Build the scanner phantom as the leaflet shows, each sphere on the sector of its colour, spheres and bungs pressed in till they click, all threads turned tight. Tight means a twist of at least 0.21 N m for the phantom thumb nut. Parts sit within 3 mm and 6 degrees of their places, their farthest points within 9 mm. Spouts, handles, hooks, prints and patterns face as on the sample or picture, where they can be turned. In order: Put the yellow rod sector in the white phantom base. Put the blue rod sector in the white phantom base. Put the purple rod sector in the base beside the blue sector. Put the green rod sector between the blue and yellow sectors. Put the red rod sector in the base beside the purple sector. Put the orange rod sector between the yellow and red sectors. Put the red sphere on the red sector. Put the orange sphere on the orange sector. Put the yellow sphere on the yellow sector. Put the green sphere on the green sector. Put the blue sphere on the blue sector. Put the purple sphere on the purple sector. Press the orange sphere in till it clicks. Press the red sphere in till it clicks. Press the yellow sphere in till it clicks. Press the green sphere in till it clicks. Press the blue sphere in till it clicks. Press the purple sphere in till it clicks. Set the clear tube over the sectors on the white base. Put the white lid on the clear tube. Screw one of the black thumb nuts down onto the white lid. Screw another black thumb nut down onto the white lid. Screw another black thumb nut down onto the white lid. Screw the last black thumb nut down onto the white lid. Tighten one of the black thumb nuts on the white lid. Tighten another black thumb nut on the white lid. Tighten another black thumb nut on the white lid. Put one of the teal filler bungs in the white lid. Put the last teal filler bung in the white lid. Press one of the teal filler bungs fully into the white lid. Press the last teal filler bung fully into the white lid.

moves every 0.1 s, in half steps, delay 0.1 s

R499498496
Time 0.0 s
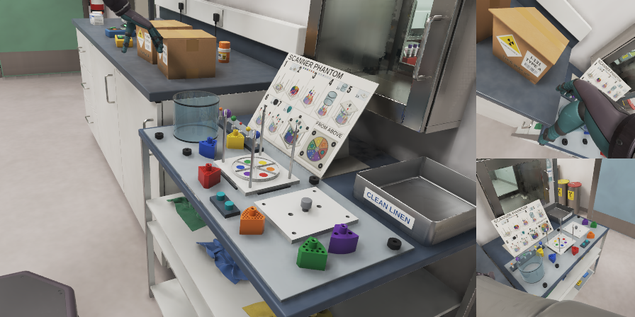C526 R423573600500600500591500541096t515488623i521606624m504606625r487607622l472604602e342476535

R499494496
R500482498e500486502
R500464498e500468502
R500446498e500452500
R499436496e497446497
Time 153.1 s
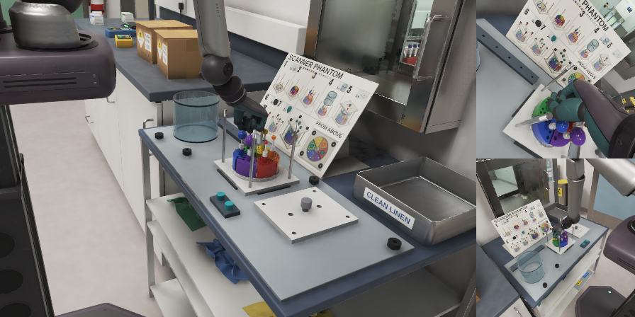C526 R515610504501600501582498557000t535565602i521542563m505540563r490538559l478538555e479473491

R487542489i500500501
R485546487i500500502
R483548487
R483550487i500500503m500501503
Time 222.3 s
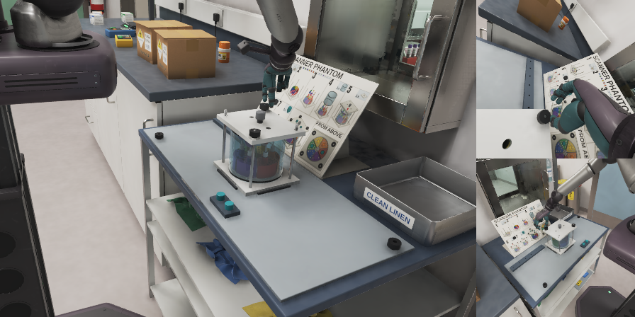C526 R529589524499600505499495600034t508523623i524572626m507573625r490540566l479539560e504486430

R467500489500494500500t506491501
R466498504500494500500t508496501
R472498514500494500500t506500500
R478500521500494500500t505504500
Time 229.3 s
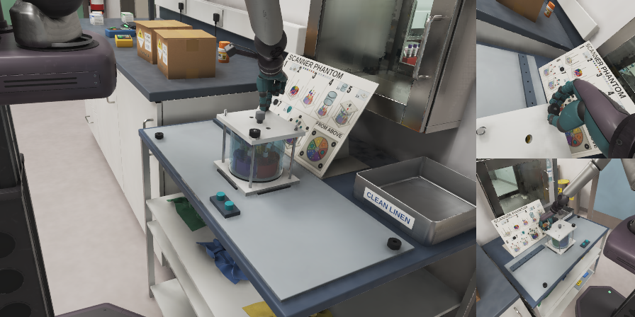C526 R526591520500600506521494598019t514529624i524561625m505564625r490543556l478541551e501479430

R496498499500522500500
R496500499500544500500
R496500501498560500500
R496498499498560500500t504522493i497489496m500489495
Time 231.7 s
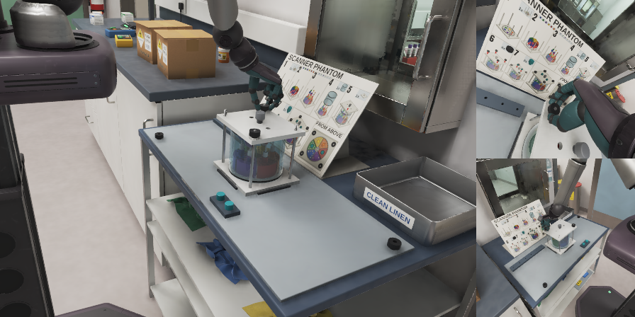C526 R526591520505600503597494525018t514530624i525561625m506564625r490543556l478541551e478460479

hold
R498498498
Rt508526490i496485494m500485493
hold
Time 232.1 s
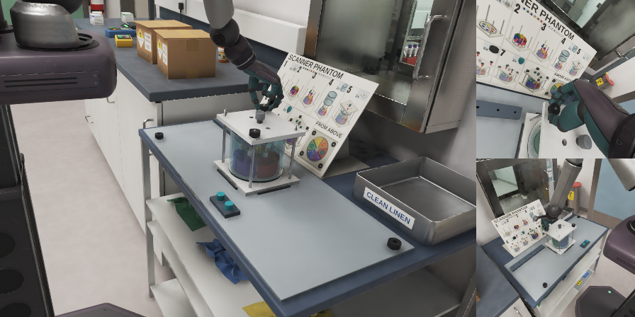C526 R526591520505600502599495516018t514530624i525561625m506564625r490543556l478541551e475460482

R496498499500504500500
R496498499500522500500e493504516
R498498500500542500500
R498498500500558500500
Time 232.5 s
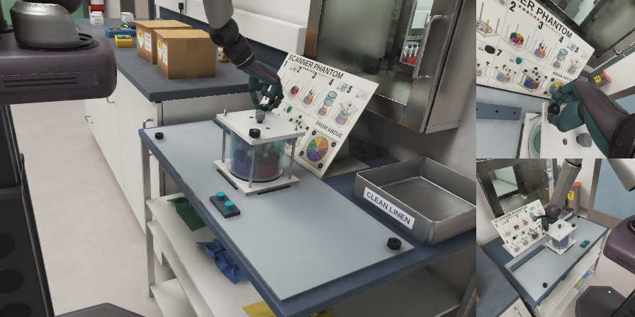C526 R526591520506600501600494504018t515530624i524561625m506564625r490543556l478541551e474461485

R496498501500560500500
R496498501500544500500
hold
hold
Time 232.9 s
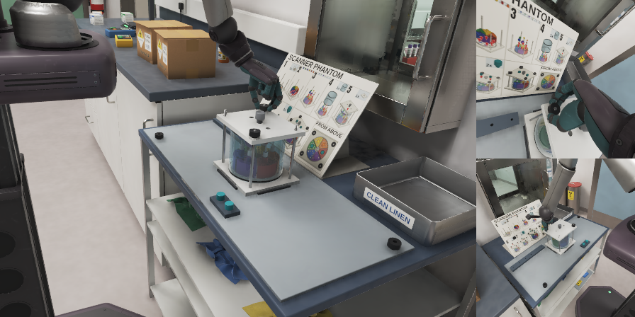C526 R526591520506600500597494477018t515530624i524561625m506564625r490543556l478541551e474463488

hold
hold
R496498499500516500500
R496498501500532500500
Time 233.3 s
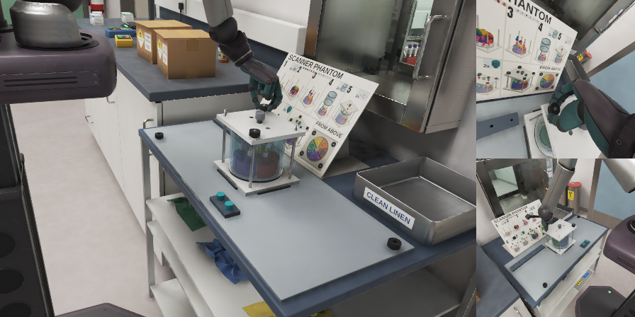C526 R526591520506600499596494474018t515530624i524561625m506564625r490543556l478541551e474464488

R496498501500542500500
R496498501500542500500
R496498499500530502500
hold
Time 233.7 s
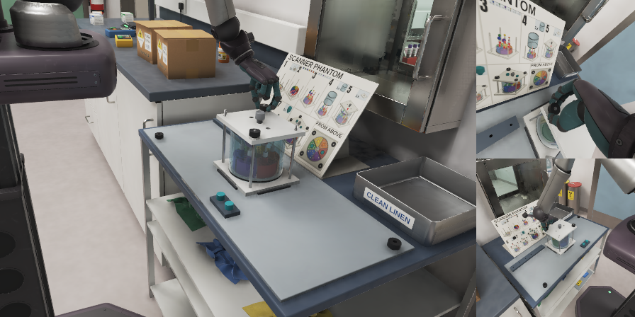C526 R526591521506600498588494452018t514530624i524561625m506564625r490543556l478541551e475467490

R496498499
hold
hold
R496498499500510500500
R496498499500520500500
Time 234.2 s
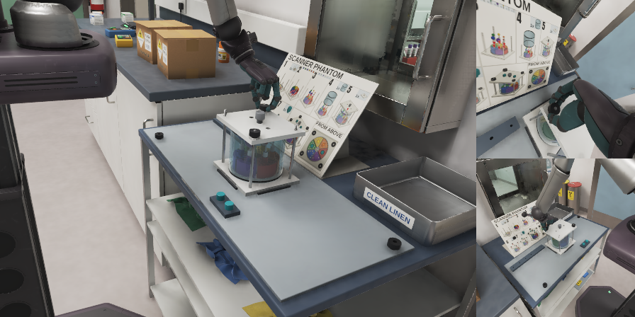C526 R526591521505600498587495450018t514530624i524561625m506564625r490543556l478541551e475467490

R496498499500528500500
R496498499502528500500
R496498499502520500500
Rt509526490i496483493
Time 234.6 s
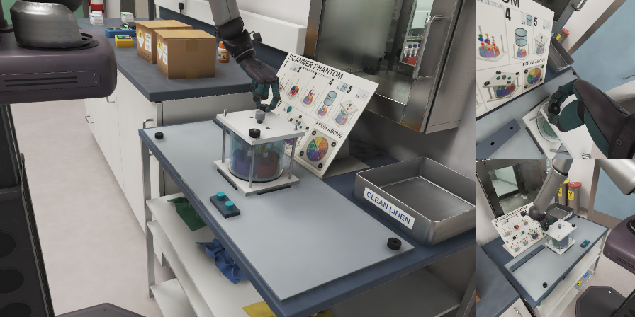C526 R526591521505600497578494438018t513530624i524561625m506565625r490543556l478541551e476469491

hold
hold
R496498499500512500500
R496498499500522500500
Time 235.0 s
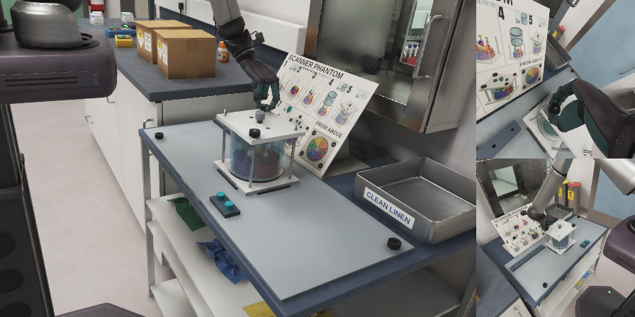C526 R526591521505600497577494436018t513530624i524561625m506565625r490543556l478541551e477470491

R496498499500530502500
R496498499500530502500t511526490m499484492
hold
R494498499500510500500
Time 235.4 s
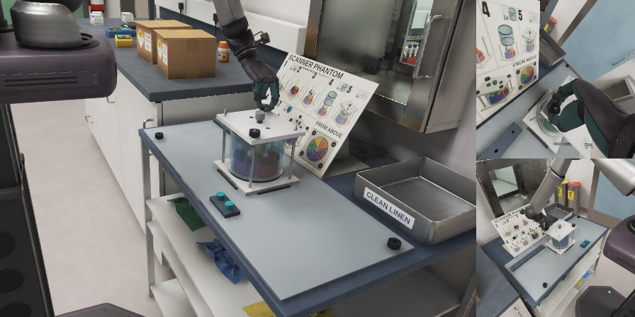C526 R526591521504600496566494425018t514530624i524562625m505564625r490543556l478541551e478473492

hold
hold
R496498499500514500500
R496498499500524500500
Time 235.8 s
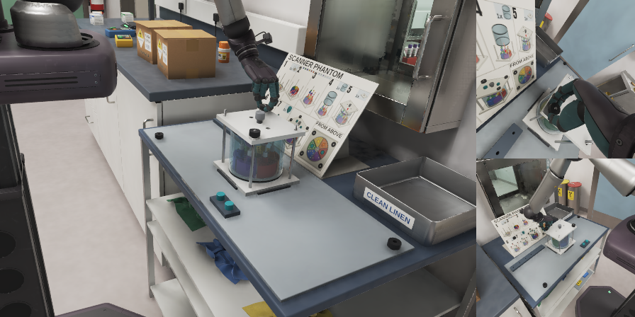C526 R526591521505600496564494424018t514530624i524562625m505564625r490543556l478541551e478473492

R496498499500530500500
R496498499502530502500
R496498499502522502500
hold
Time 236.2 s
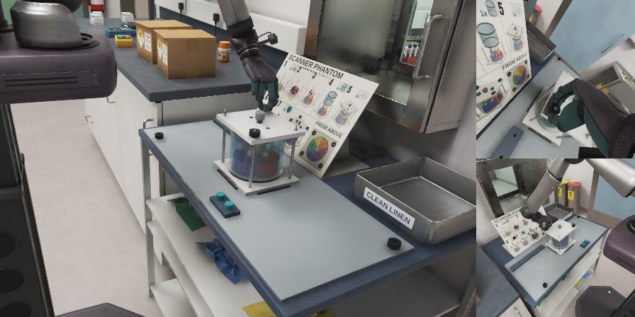C526 R526591521504600496551494414018t514530624i524562625m505564625r490543556l478541551e479476492

R494498499500506500500
hold
hold
Rt509520493i497487495m500488495
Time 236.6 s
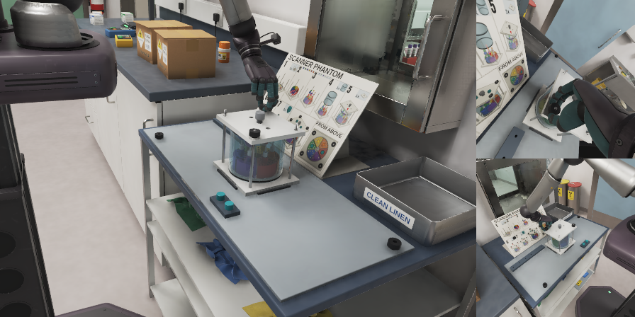C526 R526591521504600496549494413018t513530624i524562625m505565625r490543556l478541551e480476493

Rt503507499i499495499m500496499
Rt500499500i500501500m500501500
Rt500497500i500503500m500503500
Rt501495500i499504500m500504500
Rt501492500i499509499m500507499r500498503l500500503
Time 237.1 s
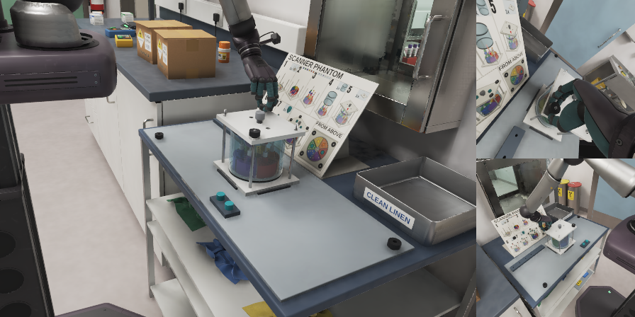C526 R526591521504600496548494413026t513527624i525567626m505569626r490543556l478541551e479476493

Rt501494500i499508499m501506499r500499503l500499503
Rt501496500i499506499m501501500r500498506l501498506
R501498496i500501500r500499503l500499503
Ri500498500
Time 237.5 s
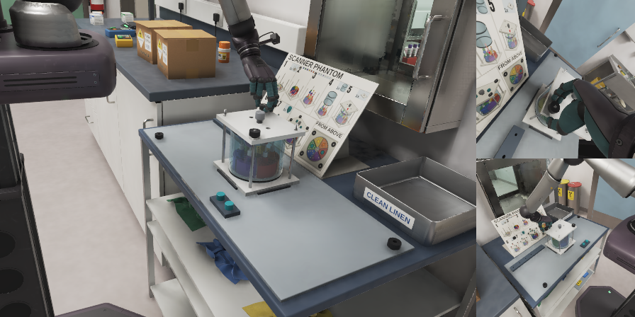C526 R526591521503600496548495412038t514521624i523575625m506573625r490541562l479540556e480476493

Rr500500502l500500502
hold
hold
Rr500500502l500500502
R500494498
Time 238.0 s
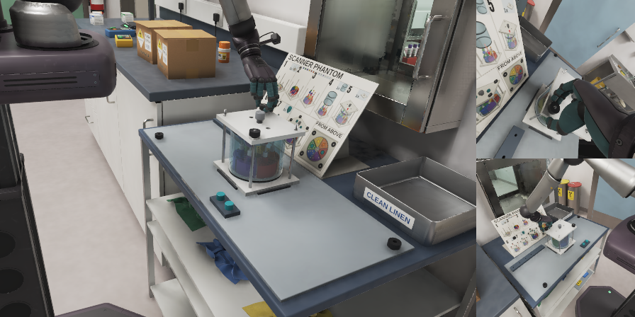C526 R526591521503600496548495412037t514521624i523572625m506572625r490541564l478540558e480476493

R500478498500498500500l501500501
R501456496500496500500r500499501
R505432487500488500500e483448477
R514422472500482500500
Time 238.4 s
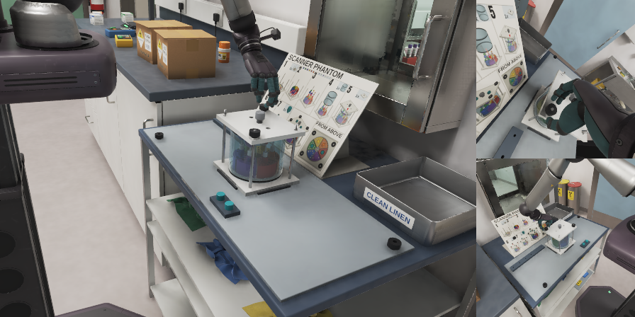C526 R526585520504600496550494414037t514521624i523572625m506572625r490540566l479540559e478471490

R532446444500476500500
R553480414500476500500
R565506395500476500500
R568514391500476500500
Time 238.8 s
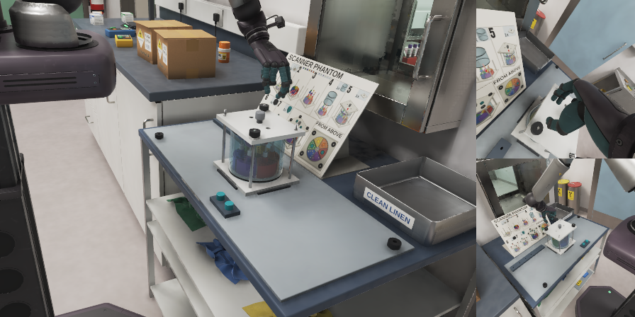C526 R535579508504600496562494422037t514521624i523572625m506572625r490540566l479540559e479463481

R566516391500474500500e520486451
R566516391500474500500e520490452
R566516391500474500500
R565516389500476500500
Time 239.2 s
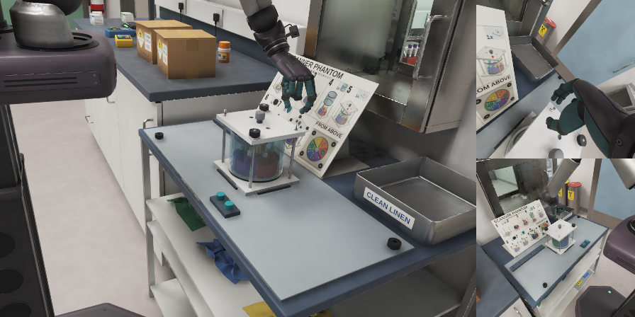C526 R547582489504600497574495433037t514521624i523572625m506572625r490540566l479540559e483461472

R567518389502476500500
R566518391502476500500
R568516391500476498500
R566516391500476498500
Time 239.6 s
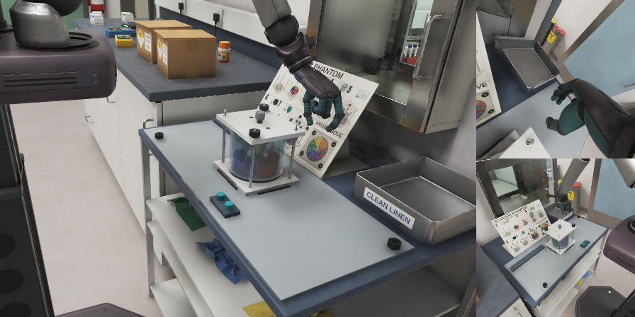C526 R560585470504600498584495445037t514521624i523572625m506572625r490540566l479540559e488462462

R566516393500474498500e528520453
R566516391500474500500e530524450
R566516391500476500500
R568516391502476498500
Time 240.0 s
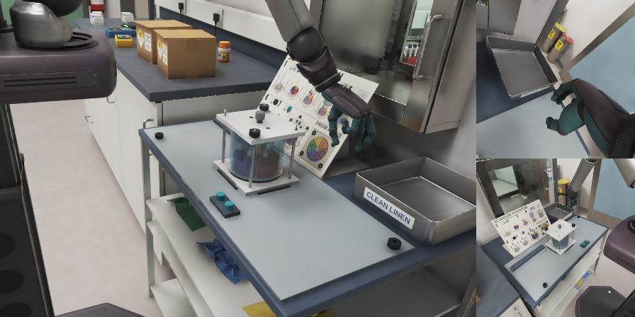C526 R572588451505600498591495459037t514521624i523572625m506572625r490540566l479540559e493466453

R566520393502476498500
R566522393500474498500
R564536400500472500500
R558556409500470500500
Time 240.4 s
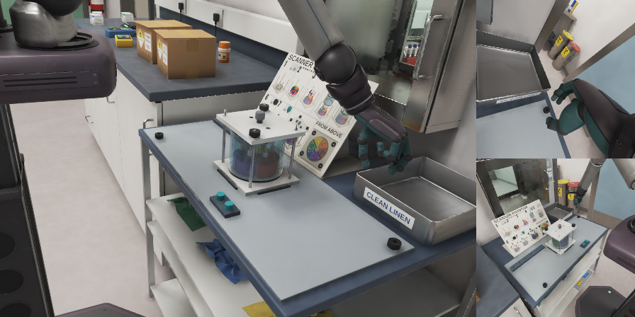C526 R585593432505600499597495474037t514521624i523572625m506572625r490540566l479540559e499474442

R547582426500470500500
R537598445502472498500
R523602464502474498500
R510596481502478498500
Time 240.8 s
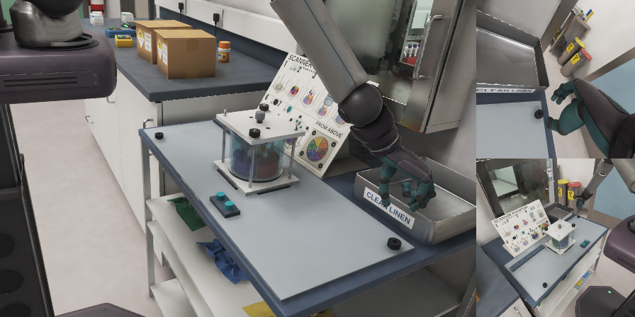C526 R592610421504600500600496492037t514521624i523572625m506572625r490540566l479540559e505492423

R503576495502484498500
R500556500500490498500
R500530502
hold
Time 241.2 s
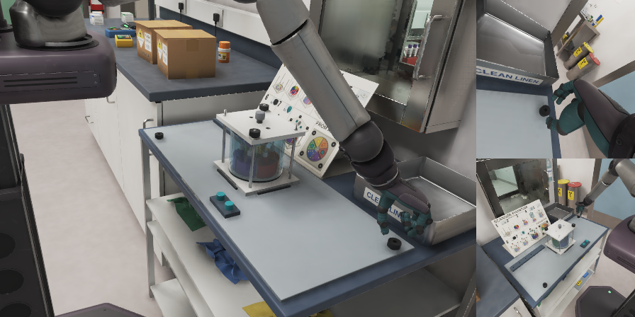C526 R593621420505600501600495500037t514521624i523572625m506572625r490540566l479540559e505504415

hold
hold
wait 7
R497498503
hold
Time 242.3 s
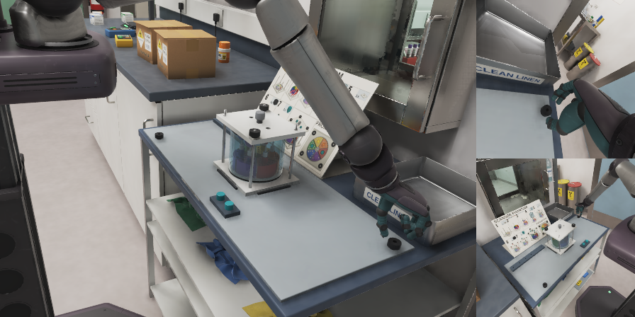C526 R593622420505600501600495500037t514521624i523572625m506572625r490540566l479540559e505504415

R497496503
hold
hold
hold
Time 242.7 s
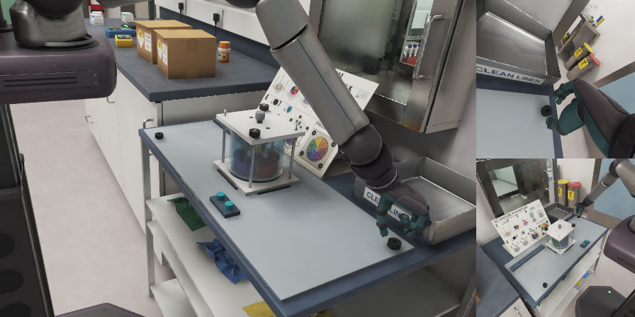C526 R593622420505600501600495500037t514521624i523572625m506572625r490540566l479540559e505504415

R498516502
R498532502
R498540502
R500534502
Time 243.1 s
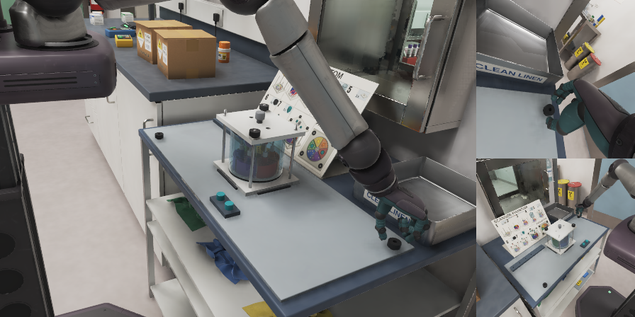C526 R593626421505600501600495500037t514521624i523572625m506572625r490540566l479540559e505508415

R498522500
hold
hold
hold
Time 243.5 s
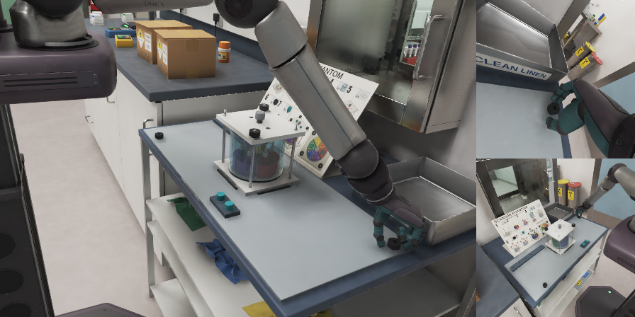C526 R593629421505600501600495500037t514521624i523572625m506572625r490540566l479540559e505512414

R498498500
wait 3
Rt501503500i500496500m500495500
hold
Rt500503501m500495500
Rt500503501i500496501m500495500
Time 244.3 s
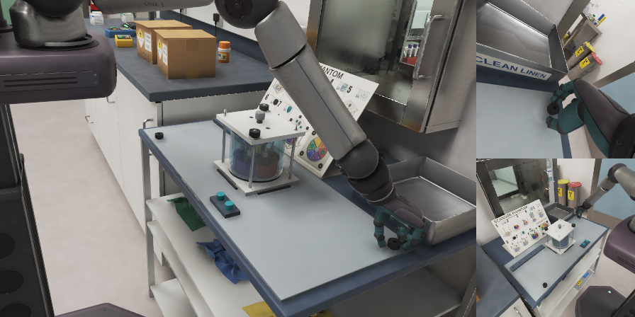C526 R593629421505600501600495500030t515523624i523569625m506568625r490540566l479540559e505512414

Rt500503500m500495500
Rt500505500i500495500m500495500
Rt500505500i500493500m500495500
Rt500500499i500494500m500500499
